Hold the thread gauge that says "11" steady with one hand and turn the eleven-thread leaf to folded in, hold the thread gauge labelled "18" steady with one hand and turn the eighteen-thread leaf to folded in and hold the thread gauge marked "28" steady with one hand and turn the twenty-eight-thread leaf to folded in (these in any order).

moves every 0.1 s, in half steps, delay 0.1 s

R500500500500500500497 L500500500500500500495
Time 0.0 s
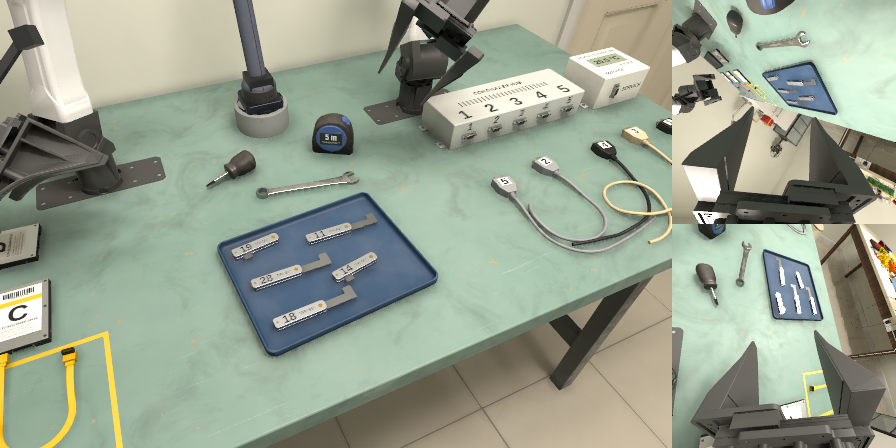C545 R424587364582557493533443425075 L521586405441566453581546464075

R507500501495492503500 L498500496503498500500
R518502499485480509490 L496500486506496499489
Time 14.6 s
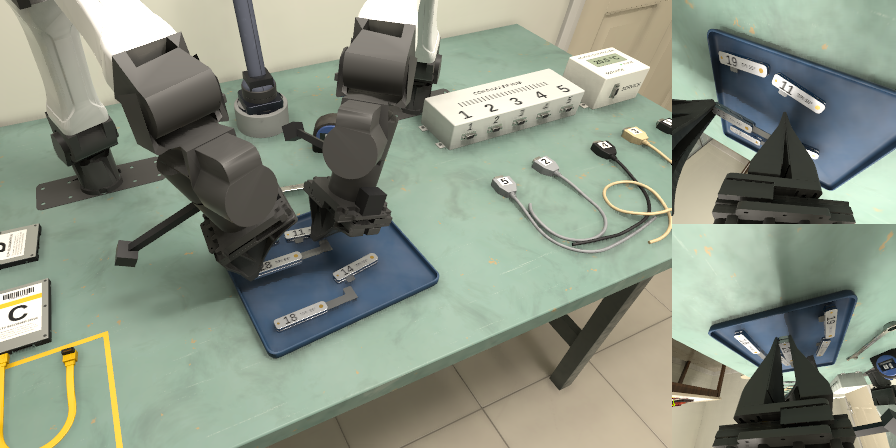C545 R471615345542589516463500593014 L491620361476594476581533548000

L507502488502498501500
R504488498 L509496476499498504500
L514492463497498510500
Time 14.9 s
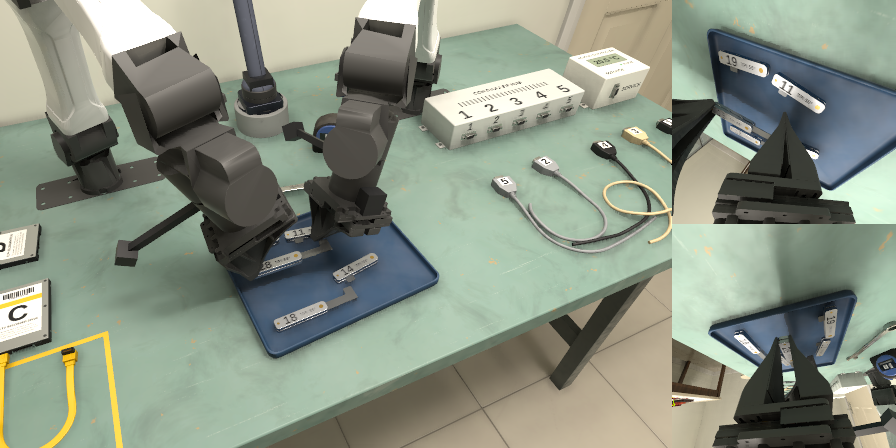C545 R471615345542589516463500593014 L491620361475594476581533548000

R506488499 L518494455493500515500
R508488499 L524494447492502519500
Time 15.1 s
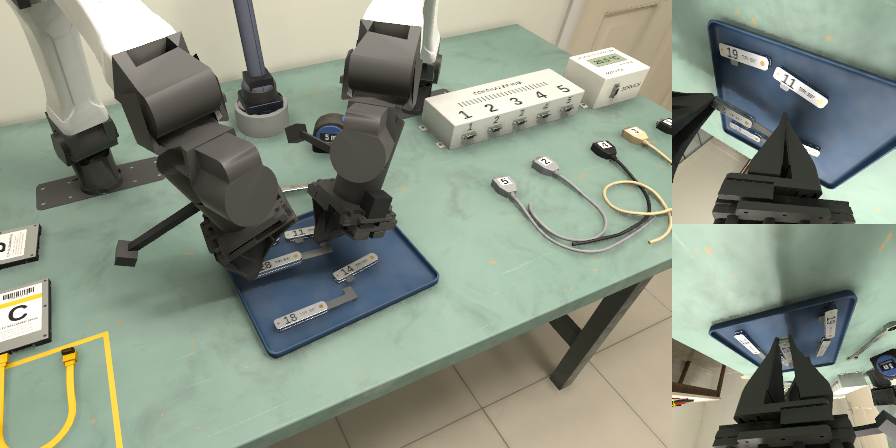C545 R471615345542589516464500593014 L493619358472593476579537549000

L527496440494502521500
R510488500 L525498430495502522500
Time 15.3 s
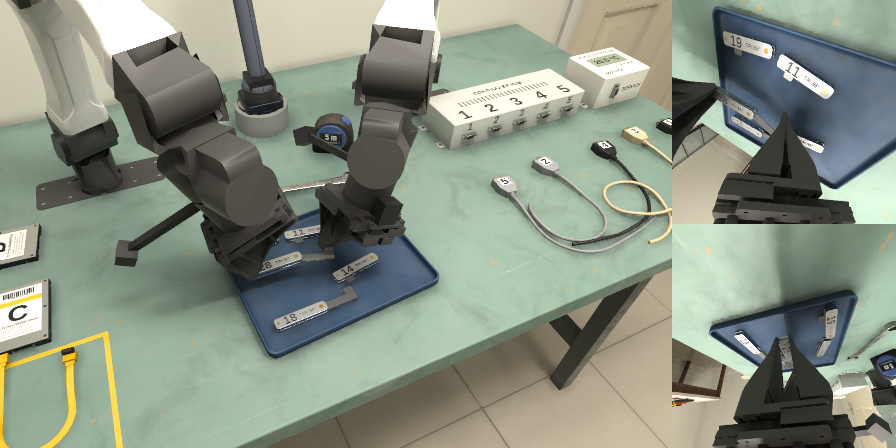C545 R471615345542589516464501593014 L495619354466591475577542548000

R512488502 L516502426497502523500
L503504426501502524500
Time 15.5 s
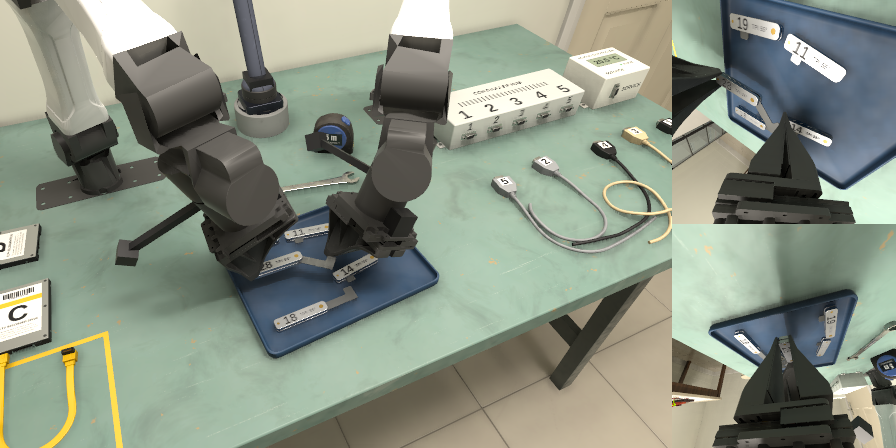C545 R471615345542590516464501593014 L496618349462589474575546547000

R511490499 L486506430503502525500
L465506444504504527500
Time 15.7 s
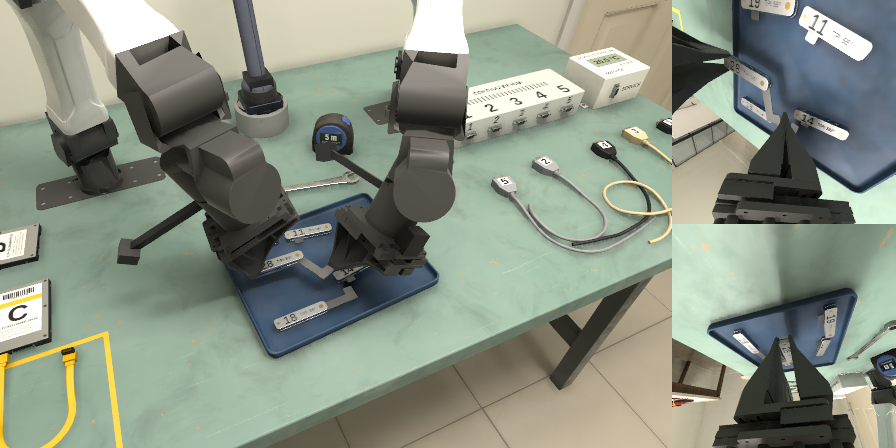C545 R472615345542590516463500593014 L496618343456586475572551547000

L444506461506506528500
L437504476509506527500
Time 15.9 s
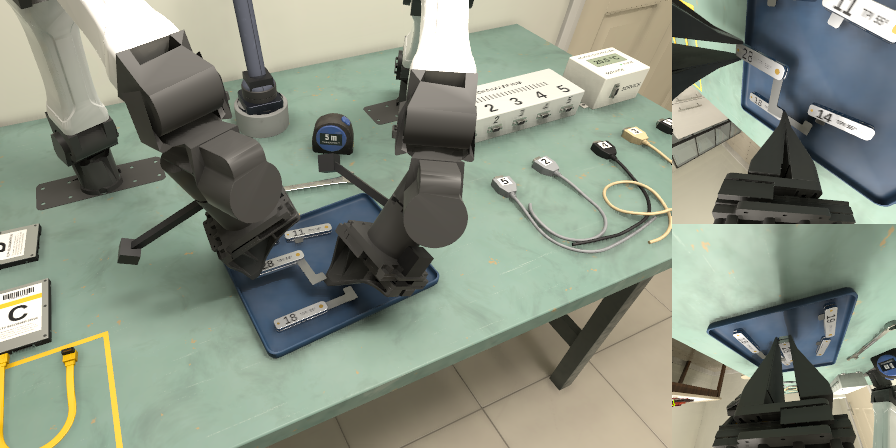C545 R472615345542590516464501593014 L492619339447582477568557547000

L433504488509506527500
L430502498507506523500
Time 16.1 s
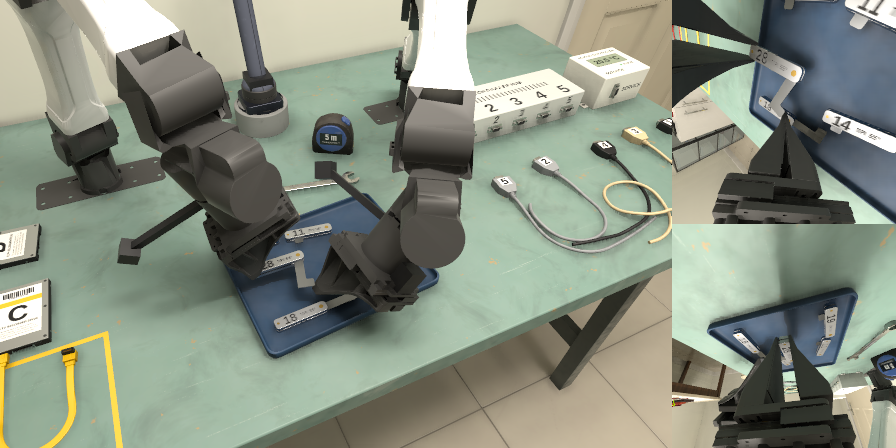C545 R472615345542590516464501593014 L488619337443579479565560547000

L429498505507506521500
L434488512502504514500
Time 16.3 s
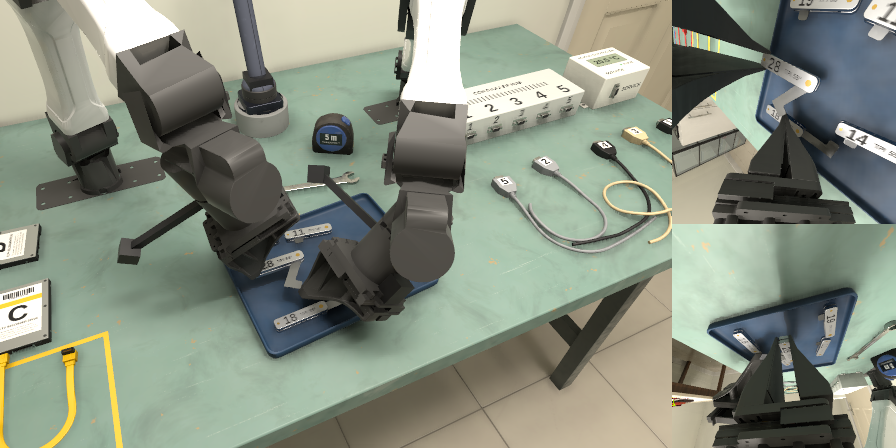C545 R472615345541590516464500593014 L482619337438576481562563547000

L445478518498504509500
L456480524
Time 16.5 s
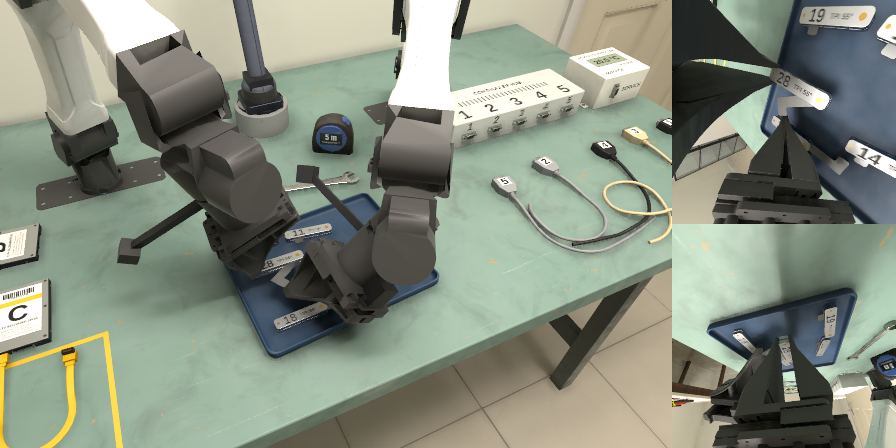C545 R472615345541590516464500593014 L479618337436575481561564547000

L468480528
L476480527
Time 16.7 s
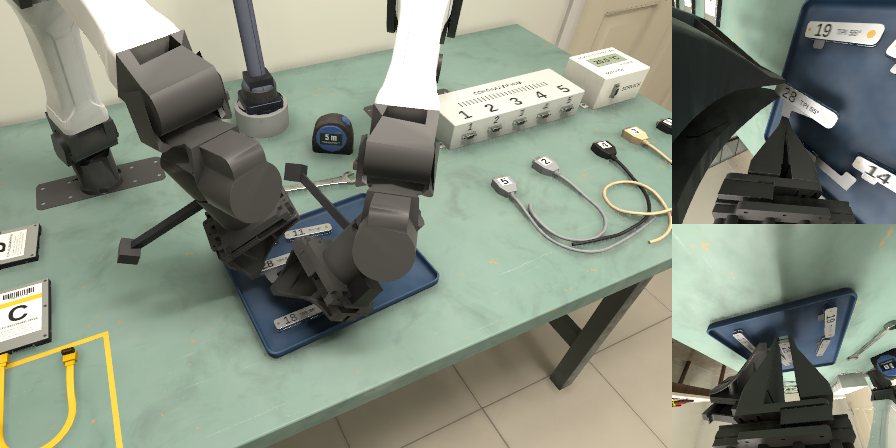C545 R472615345541590516463500593014 L476619339436574481561564547000

L481480524
L485482519
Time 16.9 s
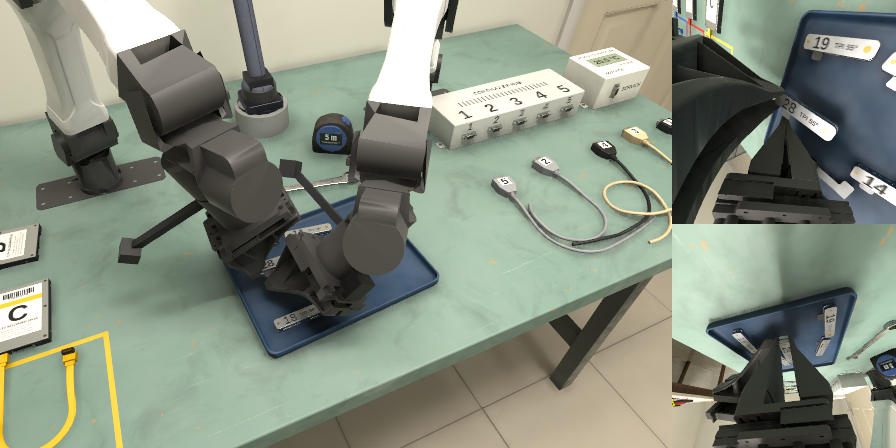C545 R472615346541590517463500593014 L475619340436574481561565546000

L489480517
L506480515502502504500
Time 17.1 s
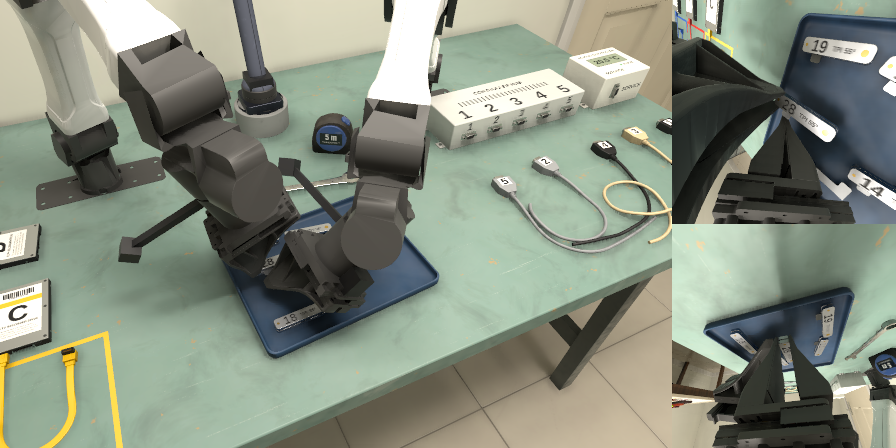C545 R472615346541590517463499593014 L475619341436574480560565546000

R509494489 L528478512
R500514490497502500500 L554472512501500496500
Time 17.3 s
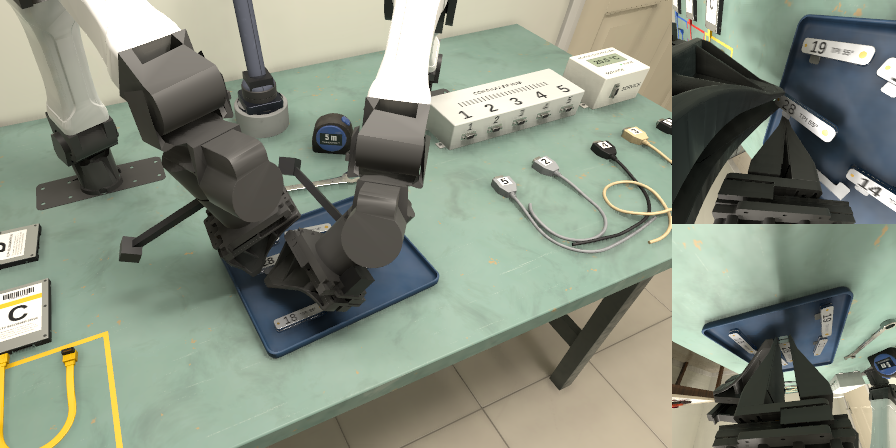C545 R472615346541589517463499593014 L477618341436574480560565546000

R494534495500502503500 L574468513497498485500
R490550500502502504500 L577462512493494477500
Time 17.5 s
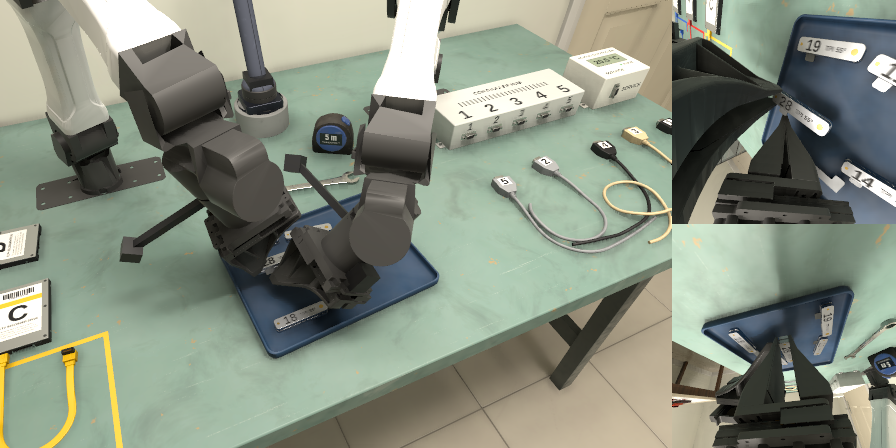C545 R472616346542589516463500593014 L480617342437575480561564546000

R488556503 L566462514491494470500
R492546501502504504500 L542466515491496473500
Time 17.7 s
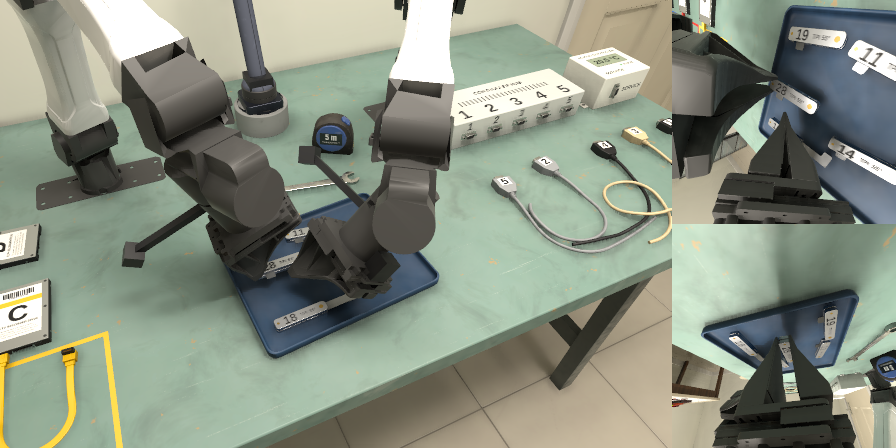C545 R471619346541590517463499593014 L486614342443579478565560546000

R493532499 L527474514493496479500
R495520496 L513484513
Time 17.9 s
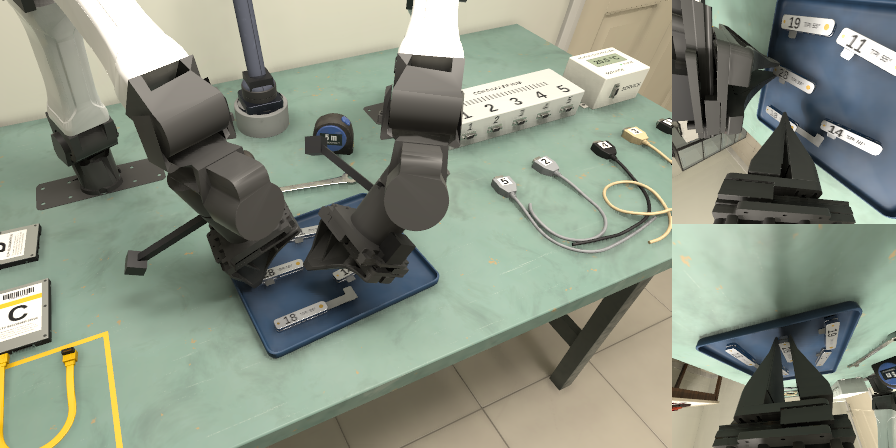C545 R471623346541590517464499593014 L490612343450583474569556546000

L504490511
L500492510500502497500
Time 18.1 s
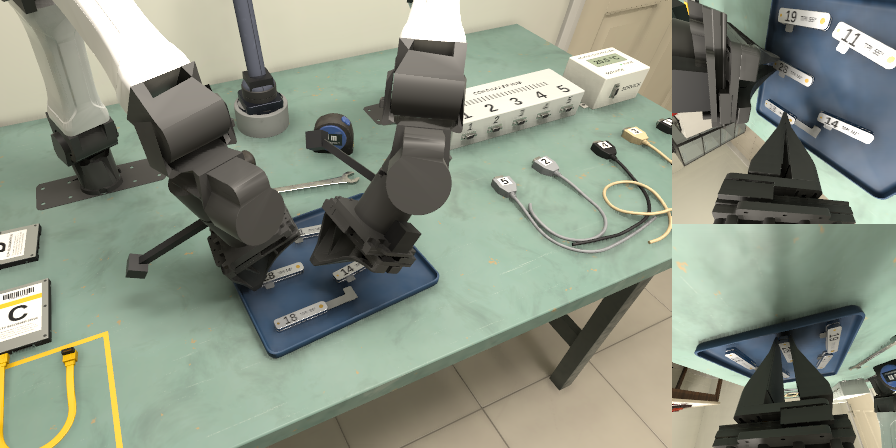C545 R471623346541590517464499593014 L491611344452584474570555546000

hold
R494514501500502503512
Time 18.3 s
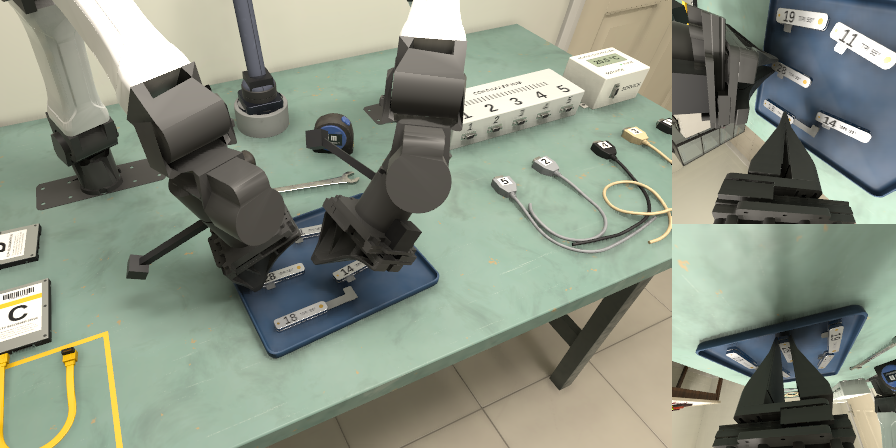C545 R471623346541590517464499593014 L491611344452584474570555546000

hold
hold
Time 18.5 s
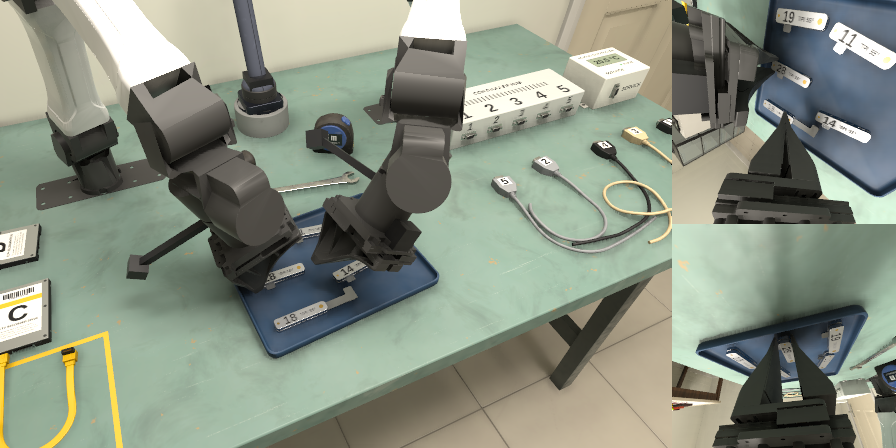C545 R471623346541590516464499593026 L491611344452584474570555546000

hold
R494506501
R500480497498500499500 L504490508501498496500
R506452492498498496500 L508488512503492492500
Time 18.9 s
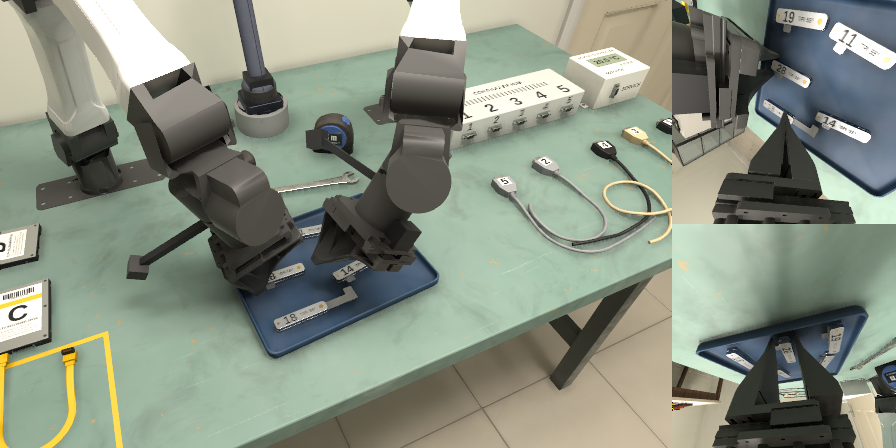C545 R471622346541590517464499593026 L491611344453584474570554547000

R516440480499496494500 L516486518506488487500
R528442461501494496503 L524484521506484482500
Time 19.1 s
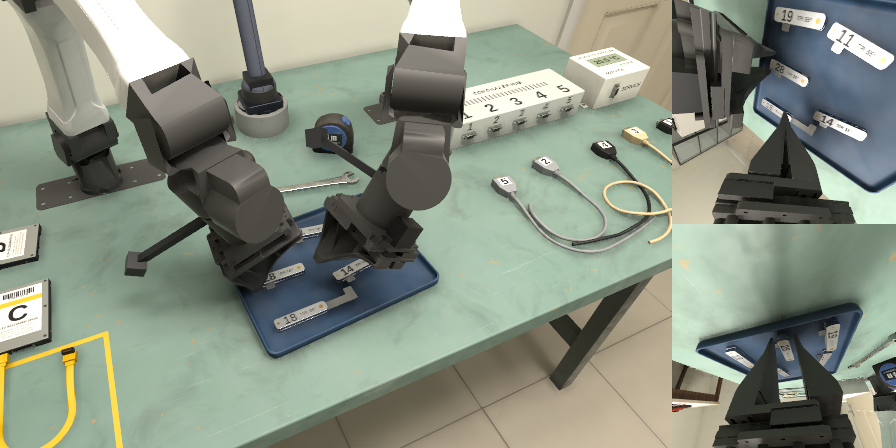C545 R472618345542589518463499593027 L492611345457586474570550550000

R537456440501494496500 L529484525506482479500
R540478430502496497500 L532488528506482479500
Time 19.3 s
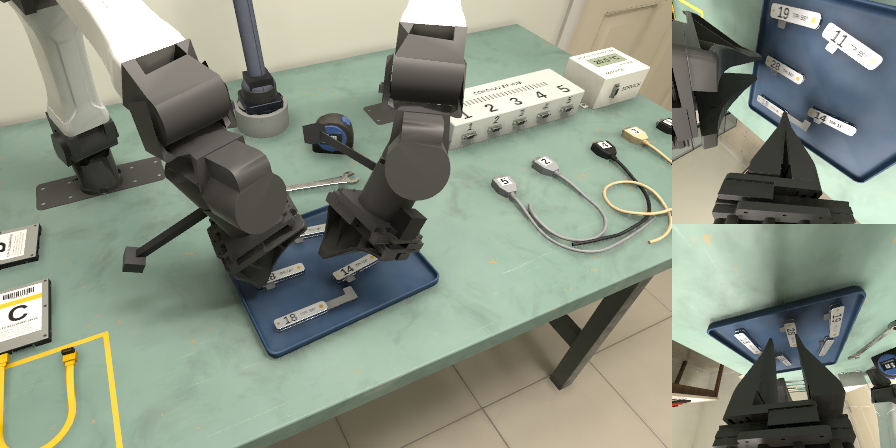C545 R476613339543589518461500592029 L495610347464589473571545555000

R533500432504496498500 L526496526506484479500
R525512443 L521504522505486484500
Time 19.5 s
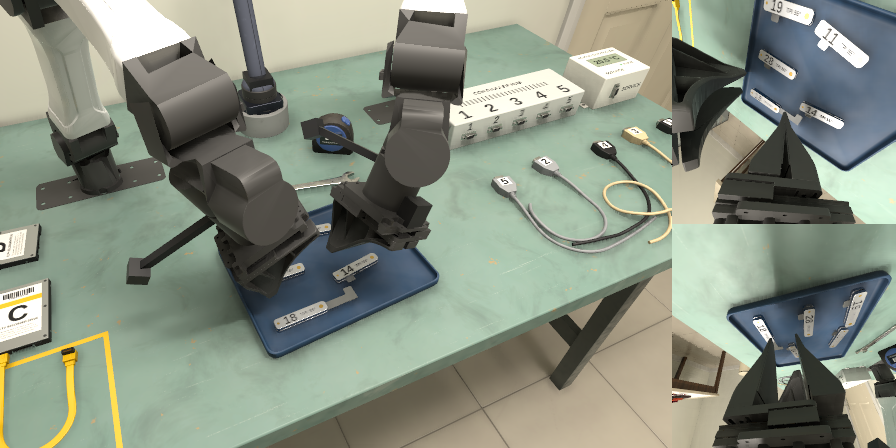C545 R478613335543588518461500592029 L497610348468591473570541558000

R518516458501498498500 L510510516506490487500
R514514473500498497500 L506512512505494491500
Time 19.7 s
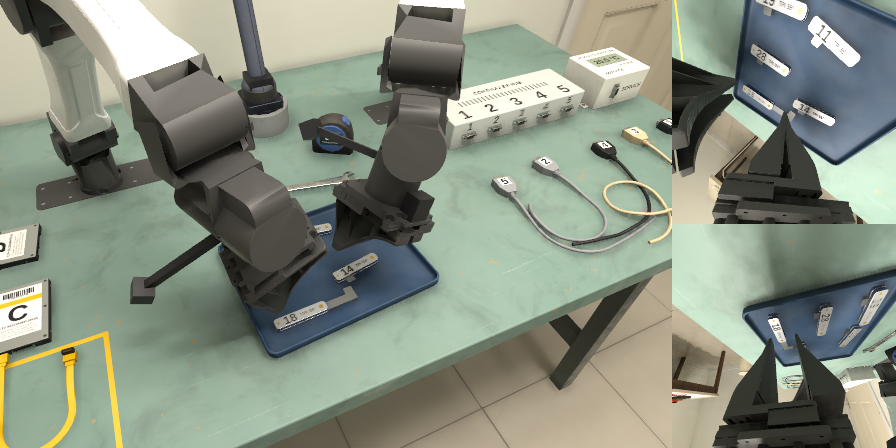C545 R480615330543588519460500592029 L498611349474593474570537561000

R507510485 L501506508504496495500
L501504508
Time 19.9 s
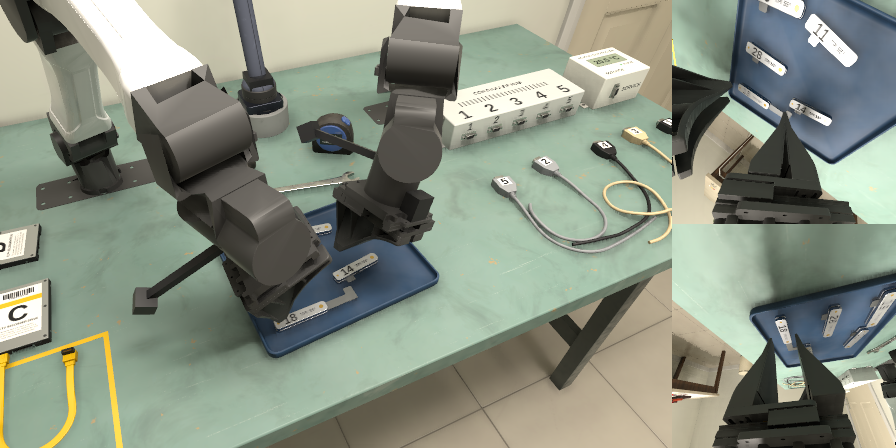C545 R480615330543588519460500592029 L498612349474593474570536561000

hold
hold
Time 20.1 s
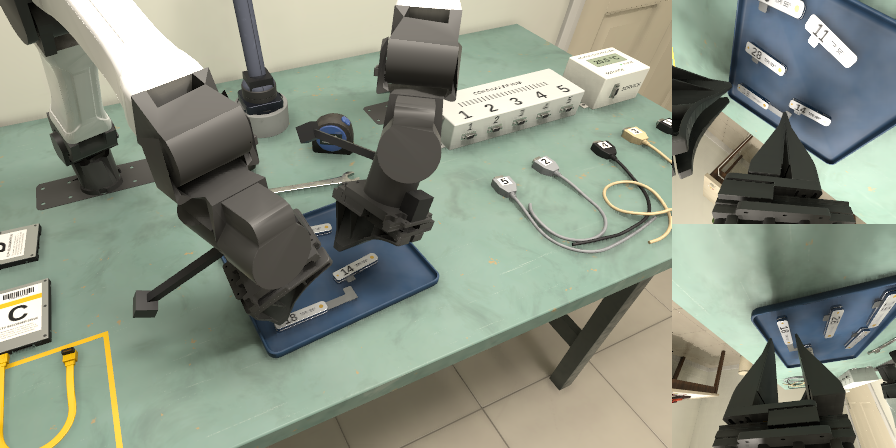C545 R480615330543588519460500592029 L498612350474593474570536562000

R498520499502500501500 L499514502
R493536499503500502500 L496526499
R490548500502500504500 L494530495502500497500
